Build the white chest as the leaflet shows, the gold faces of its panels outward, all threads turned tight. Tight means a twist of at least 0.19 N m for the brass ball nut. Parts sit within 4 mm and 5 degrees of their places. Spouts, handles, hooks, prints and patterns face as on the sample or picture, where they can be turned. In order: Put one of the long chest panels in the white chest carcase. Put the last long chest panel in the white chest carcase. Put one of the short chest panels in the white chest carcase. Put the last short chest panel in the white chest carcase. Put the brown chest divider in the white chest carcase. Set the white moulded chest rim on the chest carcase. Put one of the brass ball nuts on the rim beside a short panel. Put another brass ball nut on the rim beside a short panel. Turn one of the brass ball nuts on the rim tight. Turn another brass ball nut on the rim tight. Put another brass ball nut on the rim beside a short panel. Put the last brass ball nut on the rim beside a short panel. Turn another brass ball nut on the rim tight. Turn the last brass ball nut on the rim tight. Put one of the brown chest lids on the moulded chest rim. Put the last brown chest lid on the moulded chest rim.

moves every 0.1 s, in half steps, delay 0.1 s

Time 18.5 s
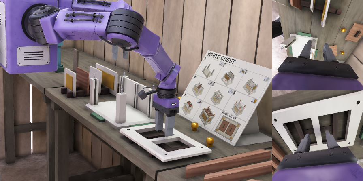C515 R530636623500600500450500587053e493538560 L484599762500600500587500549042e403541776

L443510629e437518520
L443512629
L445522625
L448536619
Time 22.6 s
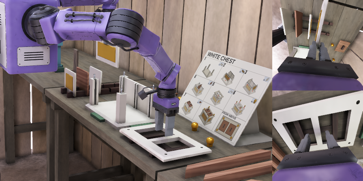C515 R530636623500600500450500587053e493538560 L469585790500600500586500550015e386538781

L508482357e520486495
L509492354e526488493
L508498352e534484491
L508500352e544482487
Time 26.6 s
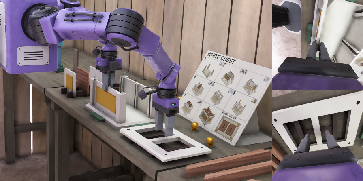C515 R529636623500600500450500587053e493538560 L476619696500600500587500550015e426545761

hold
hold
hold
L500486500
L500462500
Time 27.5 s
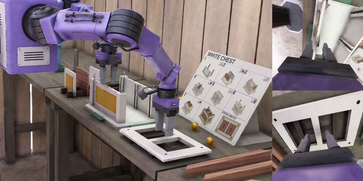C515 R530636623500600500450500587053e493538560 L475610696500600500587500550036e425540762

L445428586e412466559
L433458605e393486566
L427484615e378506568
L425500619e369518562
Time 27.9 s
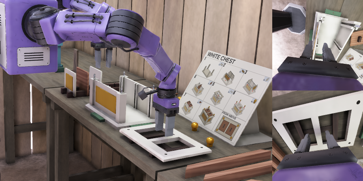C515 R530636622500600501450500587053e493538560 L468597708501600499587500550036e412534771

L423508620e364522550
L423510620e360524539
L422512621e355526528
L423512620e355524516
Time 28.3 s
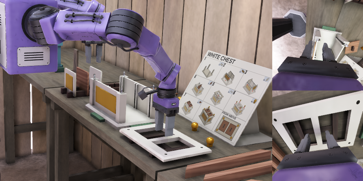C515 R530636623500600500450500587053e493538560 L456597727501600499587500549036e391537780

L422512621e361530503
L422510621
L422510621
L423510623
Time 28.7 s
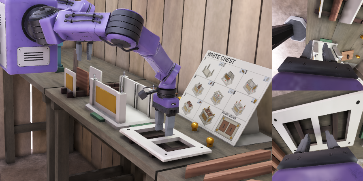C515 R530636623500600500451500587053e493538560 L444599746501600499587500550036e368541781

L425518619
L426530616
L436548598
L452568571
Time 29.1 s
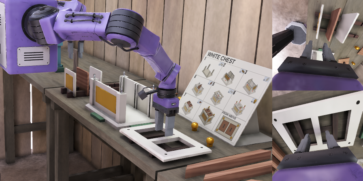C515 R529636623500600500450500587053e493538560 L432601764501600499587500549036e349544777

L472568543
L486550520
L495528508
hold
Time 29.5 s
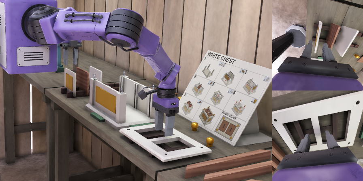C515 R529636623500600500450500587053e493538560 L426611774500600499587500549036e343546774

hold
L500500500
hold
hold
L502516499
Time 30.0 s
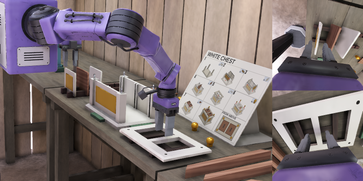C515 R530636623500600500450500587053e493538560 L426612774500600499587500549036e343546774

L500534500
L499550498503500501500
L500552500
L501544497
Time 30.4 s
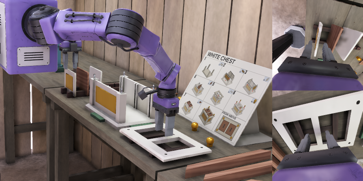C515 R530636623500600500450500587053e493538560 L426617774500600500587500550036e343547774

L502530499
hold
hold
hold
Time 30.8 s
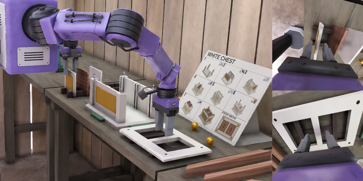C515 R530636623500600500450500587053e493538560 L426622774500600501587500549036e345547775

L500500500500498500464
hold
hold
hold
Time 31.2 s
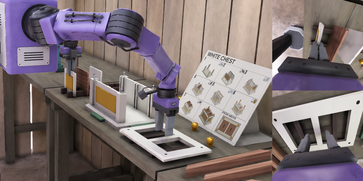C515 R530636623500600500450500587053e493538560 L426623774500600501587500550007e345547775

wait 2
L500484500
L500464500
L500436500
L499414498
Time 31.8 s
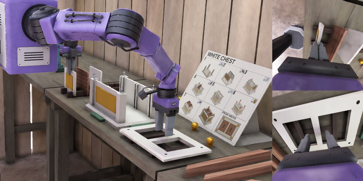C515 R530636623500600500450500587053e493538560 L426621774500600501586500550007e345547775

L499390498
L502372496
L509364488500496500500
L521366473500488500500
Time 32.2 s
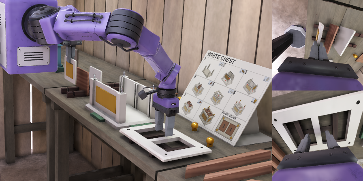C515 R530636623500600500450500587053e493538560 L426605774500600501586500550007e342546774

L540382450500478500500
L558402429498468501500
L576432409498460501500
L584458397498454501500e618460528
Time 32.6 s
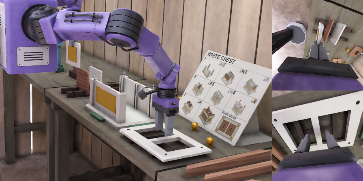C515 R529636623500600500450500587053e493538560 L431585767500600501581499559007e349543777

L589480389500450500500e624464522
L590492386500448500500
L590498386499448498500
L591500385499448498500
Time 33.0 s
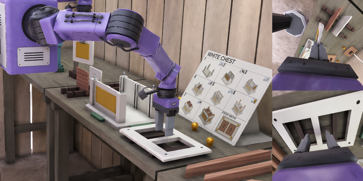C515 R530636623500600500450500587053e493538560 L445580751499600501563500578007e368536781

L593500387499448498500e639462478
L591502385499446498500
L594500386499446498500
L593500387499448498500e628462445
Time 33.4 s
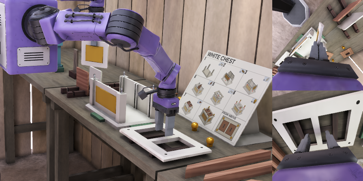C515 R530636623500600500450500587053e493538560 L460580733499600501538500593007e391530778

L593500387499448498500e624464434
L591502385499448498500e617468423
L591502385499448498500e611470413
L593500387499448498500e606476405
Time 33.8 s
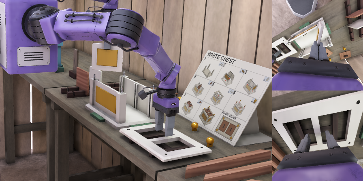C515 R530636623500600500450500587053e493538560 L475580715498600501509500600007e411523768

L594500386499448498500e596476396
L594500386499448498500e591484388
L593502387501448497500e584490380
L592502390501448497500e575498377
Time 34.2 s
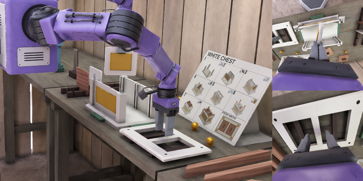C515 R530636623500600500450500587053e493538560 L490580697498600500481499598007e428519752

L582508400501454497500e561506385
L567516419498462497500
L545520447498474497500
L524516474
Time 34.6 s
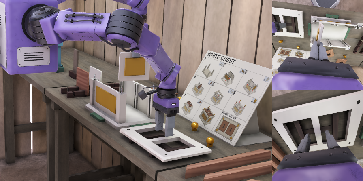C515 R530636622500600500450500587053e493538560 L503581680498600500456499590007e439519733

hold
hold
hold
hold
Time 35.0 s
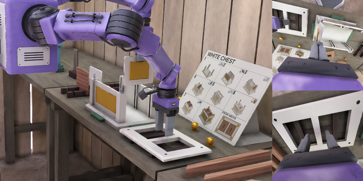C515 R530636623500600500450500587053e493538560 L506583677500600500450500587007e441520729

hold
L501514502
L500530504
L500542504
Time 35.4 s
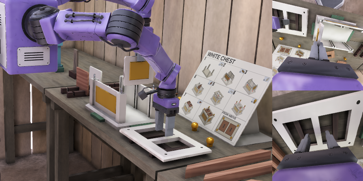C515 R530636622500600500450500587053e493538560 L506583677500600500450500587007e441521729

L499546503502500499500
L500542500e507524503
L500544500
L500556500500500500500
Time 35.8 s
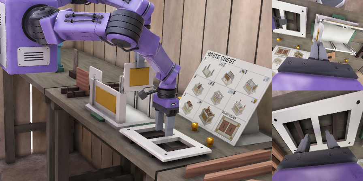C515 R530636623500600500450500587053e493538560 L506590677500600500450500587007e442523730

L498574501
L498590501
L498598501e512552500
L500598500e513556494
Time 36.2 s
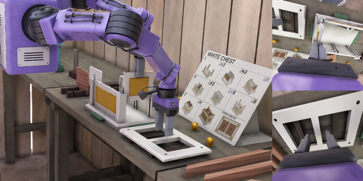C515 R530636623500600500450500587053e493538560 L506601677500600500450500587007e443529730

L500590500e510554496
L500570500
L498548501
L498526501
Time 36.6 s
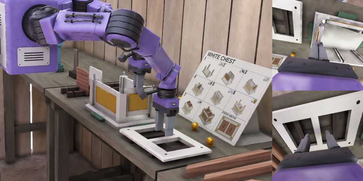C515 R530636623500600500450500587053e493538560 L506616677499600500450500587007e445537729

hold
hold
hold
L500500500500500500529
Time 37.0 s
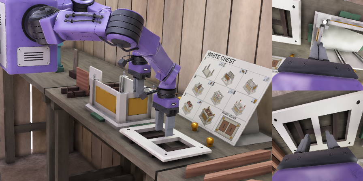C515 R530636622500600500450500587053e493538560 L506619677500600500450500587007e445539729

hold
hold
hold
L500486500
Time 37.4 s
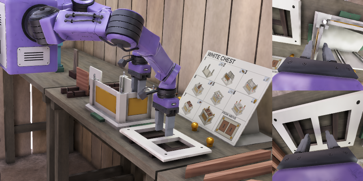C515 R530636623500600500450500587053e493538560 L506619677500600500450500587036e445539729

L500460500
L498424501
L498392504e489442509
L489386523500508500500e479442531
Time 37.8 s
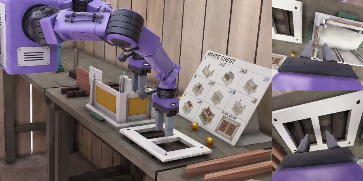C515 R530636623500600500450500587053e493538560 L506612677500600500450500587036e445536729

L473404556500522500500e468454562
L457438590500536500500e455468591
L447474617500546500500e443488610
L441498630501552502500e435506615
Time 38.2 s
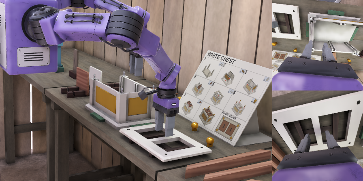C515 R530636622500600501451499587053e493538560 L502598686500600500461500592036e440527737

L439512634501554502500e427520615
L437518635501554502500e418528611
L437520635501554502500e411530604
L436520636501554502500e407528593
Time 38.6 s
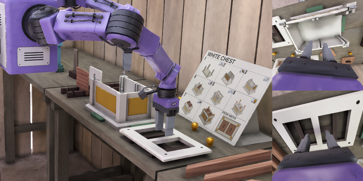C515 R530636623500600501450500587053e493538560 L492599707500600500489500599036e429529756

L436520636501554502500e401530584
L436520636501554502500e398532574
L436520636501554502500e397536566
L437520638501554502500e392532557
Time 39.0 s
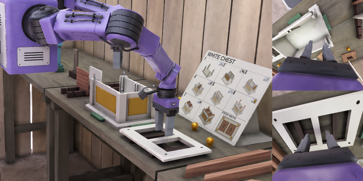C515 R530636623500600500450500587053e493538560 L482602729500600500519500598036e413534770

L437520635501554502500e393530547
L437520635500554500500e398528537
L437518635500554500500e397532531
L437518635500554500500
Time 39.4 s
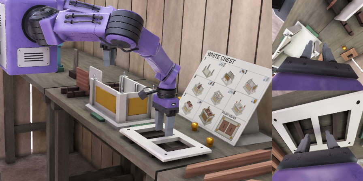C515 R530636623500600500450500587053e493538560 L472605750500600500548500588036e396539778

L437518635501554502500
L437518635503552501500
L437516635503552501500
L443520624502550499500
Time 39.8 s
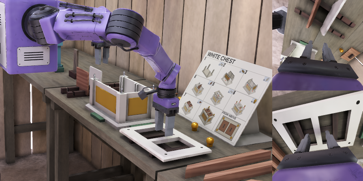C515 R530636623500600500450500587053e493538560 L462607772500600500571500570036e381543781

L448526607500544500500
L462528580500534500500e467514499
L477522547e485512498
L492514521e492508498
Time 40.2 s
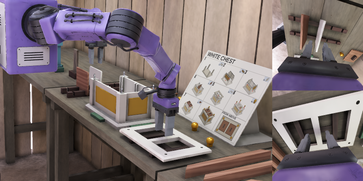C515 R529636623500600500450500587053e493538560 L454611789500600499586500552036e372544782

Le497504499
hold
hold
hold
L499518498
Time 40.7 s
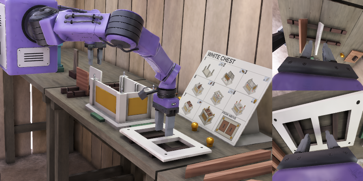C515 R530636623500600500450500587053e493538560 L453613790500600500587500550036e371546782

L499534498
L499550498501500502500
L499552498
L499544498
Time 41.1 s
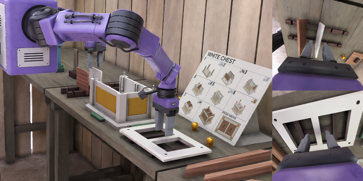C515 R530636623500600500450500587053e493538560 L453618790500600500587500550036e371546782

L499530498
hold
hold
L500502500
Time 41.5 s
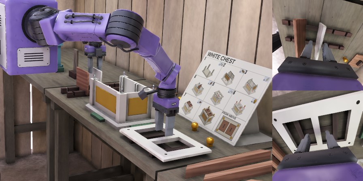C515 R530636623500600500450500587053e493538560 L453623790499600500587500550036e373548782

L500500500500500500464
hold
hold
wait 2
L500500500
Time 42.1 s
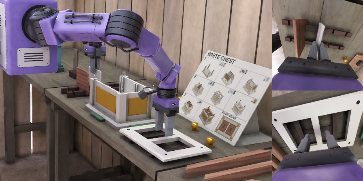C515 R530636623500600500450500587053e493538560 L453623790499600500587500550007e373548782

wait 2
L500484500
L500466500
L500438500
L502416496500498500500
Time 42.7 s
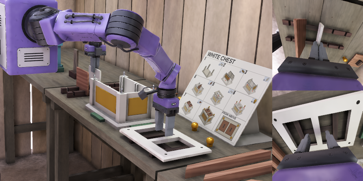C515 R530636623500600500450500587053e493538560 L453621790499600500587500550007e372547782

L505394485500488500500e491478501
L511384468500476500500e497476499
L520388441500456500500e512476500
L529402417500436500500e528470499
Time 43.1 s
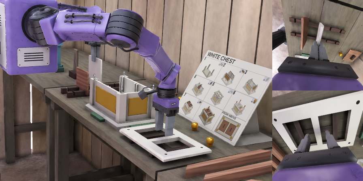C515 R530636623500600500451500587053e493538560 L454606788500600500584500554007e371544782

L538422394500420500500
L544438381500410500500
L545448374498404501500
L544452372498402501500
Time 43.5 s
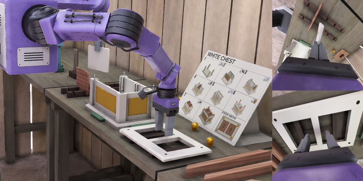C515 R530636623500600500450500587053e493538560 L460592773500600501557499582007e376538781

L544454372498402501500e572450484
L544454372500402500500e575444477
L545454371500400500500e580442470
L543458375500402500500e580438462
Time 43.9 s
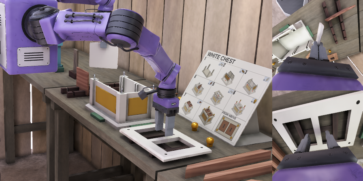C515 R530636623500600500450500587053e493538560 L467584753499600501506499600007e388530779

L537482393500416500500
L530508416499434498500
L519522446499458498500
L510520475
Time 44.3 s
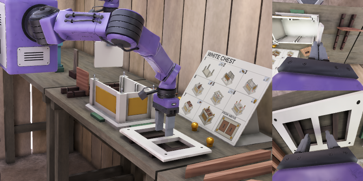C515 R530636622500600500450500587053e493538560 L474580735499600501459499591007e400521773

hold
L500504500
hold
hold
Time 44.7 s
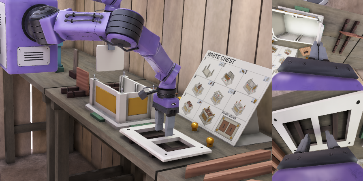C515 R530636623500600500450500587053e493538560 L475583731500600500450500587007e402521772

L497514499500498500500
L497528499
L496542500
L497546499e504526507
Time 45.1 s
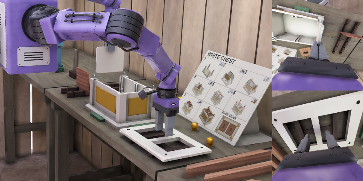C515 R530636623500600500450500587053e493538560 L475586731500600500450500586007e402521772

L498544501
L500544500
L500554500
L499572498
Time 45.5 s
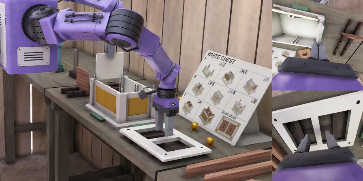C515 R530636623500600500450500587053e493538560 L475593731500600500450500586007e403525773

L500590500e512540504
L500600500e515552505
L500600500
L498594501
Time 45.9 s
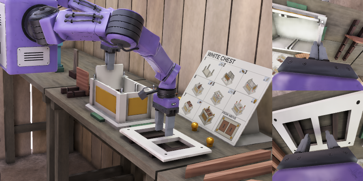C515 R530636623500600500451500587053e493538560 L475607731499600500450499586007e405531774

L497574499
L497550499
L499526498
hold
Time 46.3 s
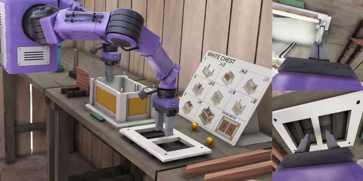C515 R530636623500600500450500587053e493538560 L474619731500600500450500586007e407537774

hold
hold
L500502500500498500529
hold
hold
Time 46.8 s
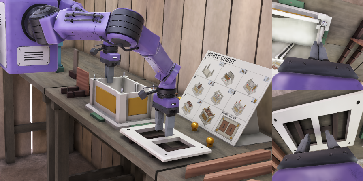C515 R530636623500600500450500587053e493538560 L474619731500600500450500586007e408537774

hold
L500484500
L500460500e490488504
L498426501499502498500
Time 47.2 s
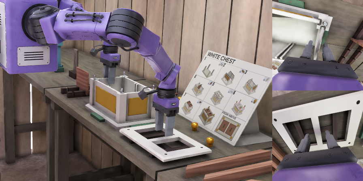C515 R530636623500600500450500587053e493538560 L474619731499600500449499586036e408537774

L498394501
L488388519500516500500
L469406545500540500500e439474519
L448444576501568502500e414508532
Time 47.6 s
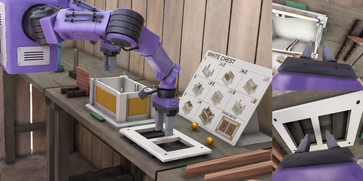C515 R530636623500600500450500587053e493538560 L474605732500600500451500587036e404531774

L431484598500588500500
L422514614501598502500
L420530617501602502500
L420534617501604502500
